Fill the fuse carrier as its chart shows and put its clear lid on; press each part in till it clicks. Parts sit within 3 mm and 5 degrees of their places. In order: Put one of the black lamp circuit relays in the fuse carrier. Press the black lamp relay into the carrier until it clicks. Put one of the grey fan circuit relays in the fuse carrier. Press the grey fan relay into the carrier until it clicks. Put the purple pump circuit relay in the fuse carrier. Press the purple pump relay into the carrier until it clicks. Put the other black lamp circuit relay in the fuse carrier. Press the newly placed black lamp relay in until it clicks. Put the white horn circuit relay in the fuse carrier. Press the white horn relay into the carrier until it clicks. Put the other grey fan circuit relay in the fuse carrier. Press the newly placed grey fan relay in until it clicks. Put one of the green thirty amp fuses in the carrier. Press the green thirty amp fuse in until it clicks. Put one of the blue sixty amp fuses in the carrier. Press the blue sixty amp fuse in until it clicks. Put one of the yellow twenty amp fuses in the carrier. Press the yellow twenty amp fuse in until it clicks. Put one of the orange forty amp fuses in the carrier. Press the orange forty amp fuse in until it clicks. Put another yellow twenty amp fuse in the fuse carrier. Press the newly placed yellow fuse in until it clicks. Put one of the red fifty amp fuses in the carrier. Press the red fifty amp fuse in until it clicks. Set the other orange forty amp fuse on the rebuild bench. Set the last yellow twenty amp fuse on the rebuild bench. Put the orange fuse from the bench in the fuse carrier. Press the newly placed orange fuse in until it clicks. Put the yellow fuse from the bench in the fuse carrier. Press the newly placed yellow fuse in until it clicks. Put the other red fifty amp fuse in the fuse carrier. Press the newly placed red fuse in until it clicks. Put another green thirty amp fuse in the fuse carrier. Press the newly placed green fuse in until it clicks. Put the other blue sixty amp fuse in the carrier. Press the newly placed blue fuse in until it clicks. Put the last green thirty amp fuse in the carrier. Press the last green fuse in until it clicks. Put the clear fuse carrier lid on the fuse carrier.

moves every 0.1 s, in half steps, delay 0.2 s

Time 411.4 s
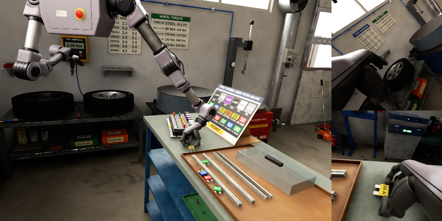C517 R540626500506590457400506498015t516525608i523565610m505543574r489540566l473537559e508524526 L342548629499588548477546414096t515512623i526395624m505394625r484394622l460398603e332537508

R506498499i500495498m500500497e500504445
R502490500t501506498i500494498m500500497r500500497l500500498e501500395
R497478494t500506499m500500497r500500497l500500498
R494468499i499493498m500500497l500500498
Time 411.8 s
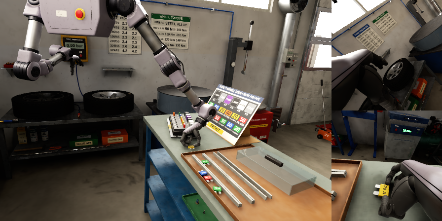C517 R540626501506590457400506498014t516525608i523564609m505543571r489540563l473537557e508524523 L341548629499588548477546415096t515512623i526395624m505394625r484394622l460398603e332537508

R498458500m500500497r500500497l500500498
R500454500
R498468498t501506498m500500497r500501497l500501498
hold
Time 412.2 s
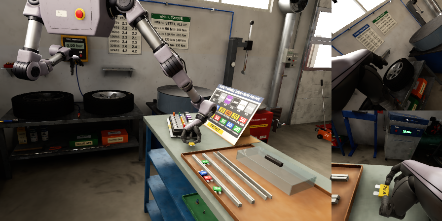C517 R540620501507590456400506498014t515526608i522564609m505543567r489540560l473538555e510520502 L341548629499588548477546415096t515512623i526395624m505394625r484394622l460398603e332537508

hold
Rm500501498r500501499l500501498
R502498500t501508497i499492496l500501499
R511494506497502490500t502514494i499486493m500501500r500501500
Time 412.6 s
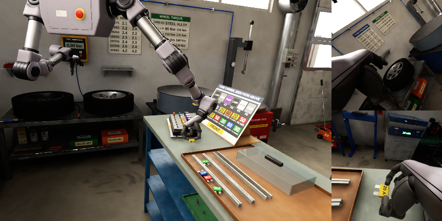C517 R540616500506590457400506498014t515526608i522564610m505543565r488541557l473538553e512517497 L341548629499588548477546414096t515512623i526395624m505394625r484394622l460398603e332537508

R520490515495506479500t503519492i499482490r500501500l500501500
R527488520493508469500m500501500
R529486522495508466500t503521491i498480489r500501499
R532484524497510464500m500500499l500500499
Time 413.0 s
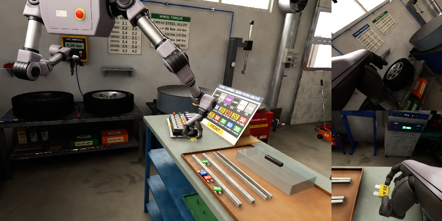C517 R543614502513588454401516501014t515526608i522564610m505545564r488542557l472540552e513515495 L342548629499588548477546414096t515512623i526395624m505394625r484394622l460398603e332537508

R532482524499510464500
R529482522499510464500
R527482522501510464500
R526482525505510463500
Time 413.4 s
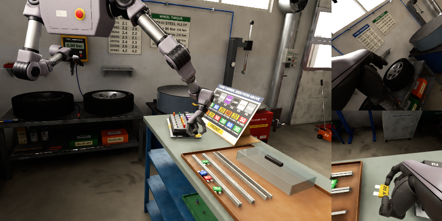C517 R550611507532581450409540507014t515526609i522564610m505545563r488543556l472540551e515511491 L342548629499588548477546414096t515512623i526395624m505394625r484394622l460398603e332537508

R526482527507510463500
R524484527509510464500
R524484527509510466500
R522482527511510466500
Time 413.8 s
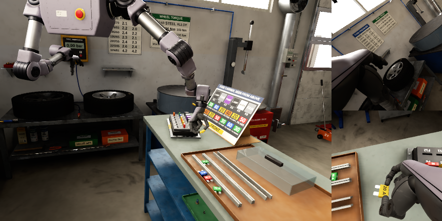C517 R556607512548572449423562515014t515526609i522564610m505545563r488543556l472540551e517506487 L342548629499588548477546414096t515512623i526395624m505394625r484394622l460398603e332537508

R520482527513510466500
R516482528517510467500
R514482528518510469500
R513482531520510469500
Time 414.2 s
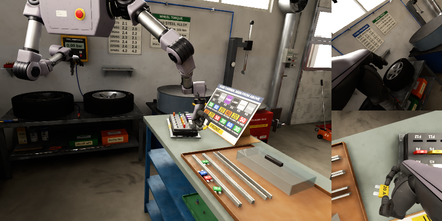C517 R561603518560563451441577526014t515526609i522564610m505545563r488543556l472540551e517504484 L342548629499588548477546414096t515512623i526395624m505394625r484394622l460398603e332537508

R509484533522510469500
R507484531524508472500
R505484532525508474500
R503482532527508474500
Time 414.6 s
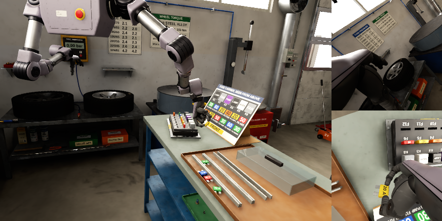C517 R564599524570556455461582541014t515526609i522564610m505545563r488543556l472540551e516502481 L342548629499588548477546414096t515512623i526395624m505394625r484394622l460398603e332537508

R495484535529508476500
R491486536529508478500
R489488536530506482500
R485490537532506483500
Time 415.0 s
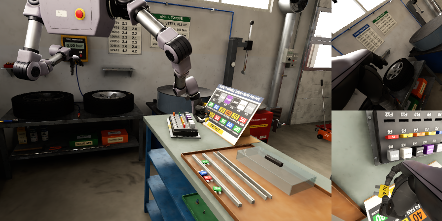C517 R564595531576551460478578559014t515526609i522564610m505545563r488543556l472540551e514502477 L342548629499588548477546414096t515512623i526395624m505394625r484394622l460398603e332537508

R481490535532506483500
R475492536532504485500
R472492541534504487500
R469494539535504489500
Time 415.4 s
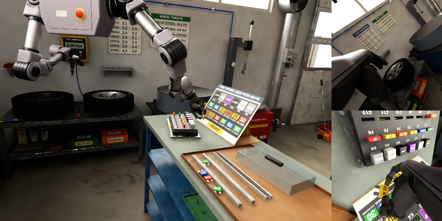C517 R561593539580550468490565575014t515526609i522564610m505545563r488543556l472540551e509505474 L342548629499588548477546414096t515512623i526395624m505394625r484394622l460398603e332537508

R467496539535504489500
R463496540535504491500
R459496540533504491500
R458498543533504493500
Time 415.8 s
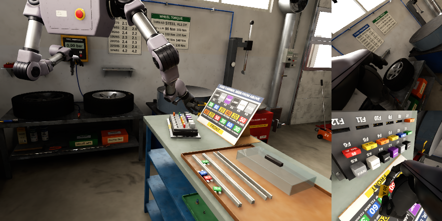C517 R554592547583550477497546589014t515526609i522564610m505545563r488543556l472540551e502511472 L342548629499588548477546414096t515512623i526395624m505394625r484394622l460398603e332537508

R454500543535502493500
R452500543535502493500
R452500543533502493500
R452502545533502493500
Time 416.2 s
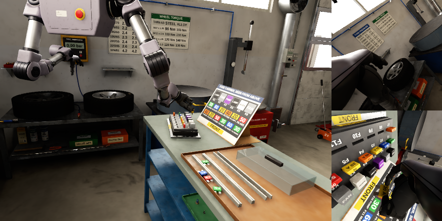C517 R545591557586550487501523597014t515526609i522564610m505545563r488543556l472540551e493518472 L342548629499588548477546414096t515512623i526395624m505394625r484394622l460398603e332537508

R452502547535500493500
R450506546536498495500
R452508543534498495500
R452514545534496497500
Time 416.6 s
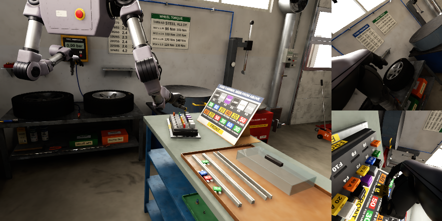C517 R535591566588548498503499600014t515526609i522564610m505545563r488543556l472540551e483525475 L341548629499588548477546414096t515512623i526395624m505394625r484394622l460398603e332537508

R454518545532496497500
R458524543530494498500t505521490
R463526536526494500500
R477532522
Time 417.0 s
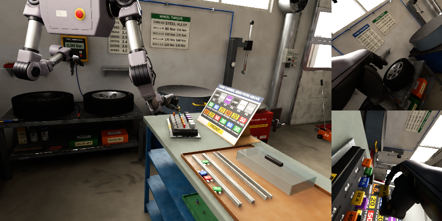C517 R525594576589544510501476597014t515526609i522564610m505545563r488543556l472540551e476531481 L342548629499588548477546414096t515512623i526395624m505394625r484394622l460398603e332537508

R493534507506498501500
R500532500
R502524500
R500514500
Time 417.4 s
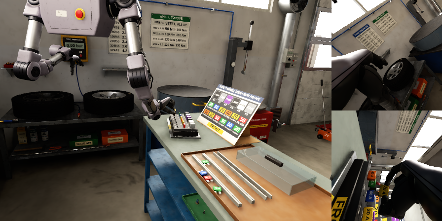C517 R521601580589543517499466594014t516526609i522564610m505545563r488543556l472540551e473535487 L341548629499588548477546414096t515512623i526395624m505394625r484394622l460398603e332537508

hold
hold
hold
R502506500498500500500
R502514500
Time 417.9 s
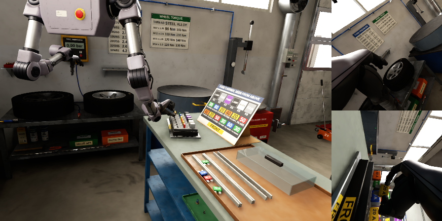C517 R521603580589543517498466594014t516526609i522564610m505545563r488543556l472540551e473535489 L342548629499588548477546414096t515512623i526395624m505394625r484394622l460398603e332537508

R500516500
R500512500
R500512498
R500512498
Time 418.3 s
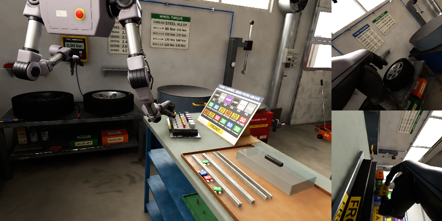C517 R521606580589543517499467594014t516526609i522564610m505545563r488543556l472540551e473536491 L342548629499588548477546414096t515512623i526395624m505394625r484394622l460398603e332537508

R498514498
R498514498
R500510498
R500504500
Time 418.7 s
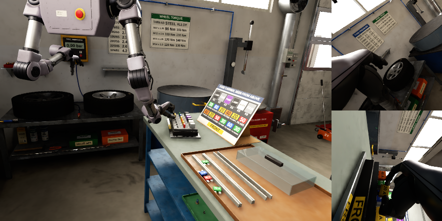C517 R521607580589543517498467594014t515526608i522564610m505545563r488543556l472540551e472536492 L342548629499588548477546414096t515512623i526395624m505394625r484394622l460398603e332537508

R502502500
hold
hold
Rt502511496i499489495
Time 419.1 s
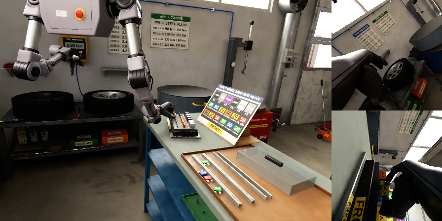C517 R521608580589543517498467594013t514526608i522564610m505545563r488543556l472540551e472536492 L342548629499588548477546414096t515512623i526395624m505394625r484394622l460398603e332537508

Rt499500500i500499500
Rt500499500i500501500
hold
Rt500499500i500501500
Rt500498500i500502500
Rt500494501i500506500m500500501
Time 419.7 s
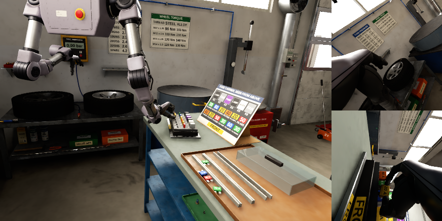C517 R521608580589543517498467594015t514525609i522565610m505545563r488543556l472540551e472536492 L341548629499588548477546414096t515512623i526395624m505394625r484394622l460398603e332537508

Rt501492501i501510500m500499505r500498504l500499504
Rt501496499i501510500m500500506r500497507l500499505
Rt501500499i501509500m500500506l500499505
R502494502t501502499m500500506r500499505l500499505
